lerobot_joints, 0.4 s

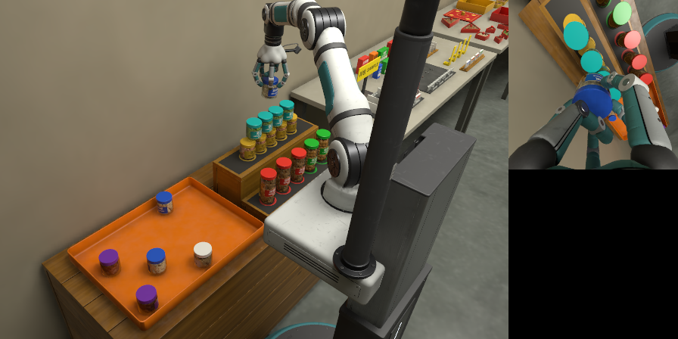R joints 34 48 60 0 72 -128, 626 -387 416, 0 0 -100, -7 100 0, 49, tips 0 28 100, 33 -12 148, 21 27 146, -21 28 146, -34 -11 148. Torso joints 781. Base. Camera -273 795 1141, 50 -62 -61, -76 -65 4
{"j1.pos": 34.5, "j2.pos": 47.6, "j3.pos": 60.5, "j4.pos": 0.3, "j5.pos": 71.7, "j6.pos": -128.5, "grip.pos": 31, "thumb_x.pos": 0.0, "thumb_y.pos": 28.1, "thumb_z.pos": 99.7, "index_x.pos": 32.8, "index_y.pos": -12.4, "index_z.pos": 148.4, "middle_x.pos": 20.6, "middle_y.pos": 27.3, "middle_z.pos": 146.2, "ring_x.pos": -20.9, "ring_y.pos": 27.7, "ring_z.pos": 146.0, "little_x.pos": -33.7, "little_y.pos": -11.5, "little_z.pos": 148.4, "t1.pos": 781.5, "forward.pos": 0.0, "left.pos": 0.0, "turn_left.pos": 0.0}

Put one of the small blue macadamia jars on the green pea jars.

{"j1.pos": 39.5, "j2.pos": 54.8, "j3.pos": 50.9, "j4.pos": 0.1, "j5.pos": 74.0, "j6.pos": -126.0, "grip.pos": 21, "thumb_x.pos": 0.0, "thumb_y.pos": 28.0, "thumb_z.pos": 100.5, "index_x.pos": 15.9, "index_y.pos": -6.6, "index_z.pos": 142.1, "middle_x.pos": 14.9, "middle_y.pos": 20.8, "middle_z.pos": 143.7, "ring_x.pos": -16.0, "ring_y.pos": 21.9, "ring_z.pos": 143.6, "little_x.pos": -16.9, "little_y.pos": -5.7, "little_z.pos": 142.5, "t1.pos": 781.5, "forward.pos": 0.0, "left.pos": 0.1, "turn_left.pos": 0.0}
